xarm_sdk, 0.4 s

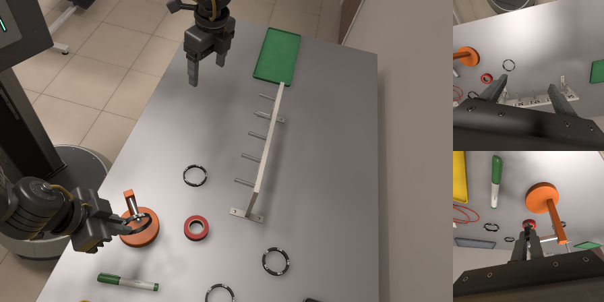R 638 -38 142, 28 50 -82, -91 41 -6, 8. L 551 311 287, 0 0 -100, 0 100 0, 84. Camera 916 -157 813, -29 50 -81, 77 63 11
right.set_servo_cartesian([638.0, -37.6, 141.8, -175.6, 35.0, -111.6])
right.set_gripper_position(65)
left.set_servo_cartesian([551.4, 311.4, 287.1, -180.0, 0.0, 180.0])
left.set_gripper_position(649)

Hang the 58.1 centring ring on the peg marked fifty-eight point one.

right.set_servo_cartesian([669.3, -66.4, 158.2, -177.3, 39.5, -111.8])
right.set_gripper_position(1)
left.set_servo_cartesian([564.3, 286.8, 279.8, -172.5, 0.7, 180.0])
